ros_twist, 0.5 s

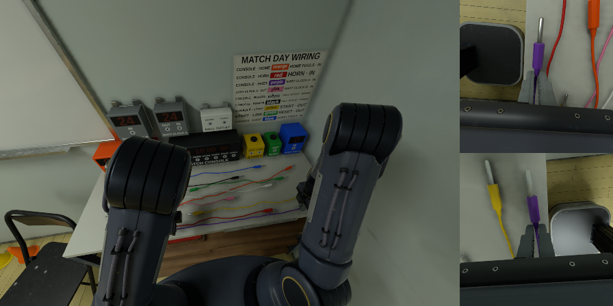R 322 -380 40, 0 -5 -100, -100 0 0, 7. L 322 169 41, 0 5 -100, 100 0 0, 6. Base. Camera 52 -14 725, 68 -11 -72, -16 -99 0

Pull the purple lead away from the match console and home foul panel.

right_twist: {linear: {x: -0.001, y: -0.001, z: -0.039}, angular: {x: 0.00, y: 0.00, z: 0.00}}
right_gripper: {position: 0.006}
left_twist: {linear: {x: -0.001, y: -0.001, z: -0.037}, angular: {x: 0.01, y: 0.00, z: 0.00}}
left_gripper: {position: 0.005}
cmd_vel: {linear: {x: 0.000, y: 0.000}, angular: {z: 0.000}}
